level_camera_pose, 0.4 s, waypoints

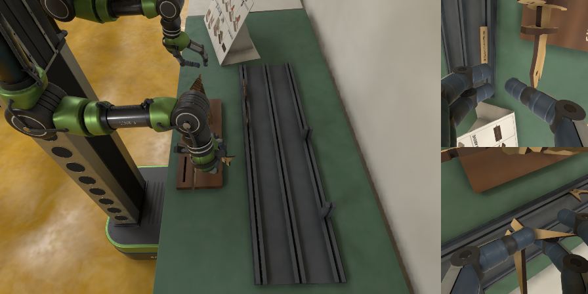R -48 658 443, 22 88 43, 10 -46 88, 8, tips 0 11 134, 12 52 147, -12 21 151. L -128 643 854, 50 87 1, -87 50 0, 13, tips 0 -1 140, 12 -32 147, -12 -29 147. Base. Camera 810, -5 80 59, 100 7 0
R488664361522588543510454588008t500500500i500500500m500500500 L468661464550587501413550500013t500500500i500500500m500500500 B500500500

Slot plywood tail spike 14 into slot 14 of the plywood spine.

R473656358497588548464455582000t500504497i500499500m500489497 L468661464550587501413550500014
